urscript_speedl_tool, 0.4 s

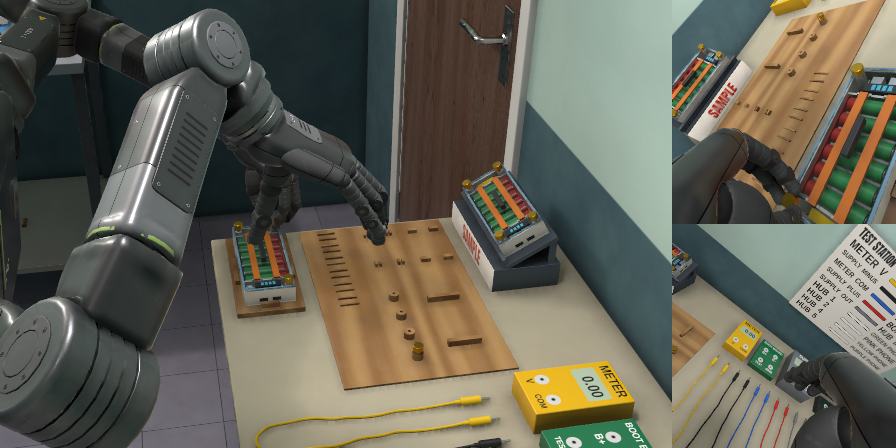R -20 498 811, 0 100 0, 98 0 19, 96, tips 15 -12 123, 21 106 124, 4 106 125, -13 107 122, -28 104 102. L -103 805 1342, -1 100 0, -93 -1 36, 6, tips 15 -36 123, 24 -57 125, 6 -58 125, -10 -43 56, -22 -42 51. Base. Camera 856, 0 52 85, 100 0 0

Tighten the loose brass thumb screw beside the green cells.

speedl(in_tool([-0.001, 0.000, 0.000, 0.00, 0.00, 0.00]), a=5) # right
rq_move(0) # right
set_thumb([0.000, 0.000, 0.000]) # right
set_index([0.000, 0.000, 0.000]) # right
set_middle([0.000, 0.000, 0.000]) # right
set_ring([0.000, 0.000, 0.000]) # right
set_little([0.000, 0.000, 0.000]) # right
speedl(in_tool([-0.002, -0.002, -0.001, 0.02, 0.00, 1.28]), a=5) # left
rq_move(255) # left
set_thumb([0.000, -0.002, 0.000]) # left
set_index([0.000, 0.000, 0.000]) # left
set_middle([0.000, 0.003, -0.002]) # left
set_ring([0.000, 0.000, 0.000]) # left
set_little([0.000, 0.000, 0.000]) # left
set_base([0.000, 0.000, 0.000])
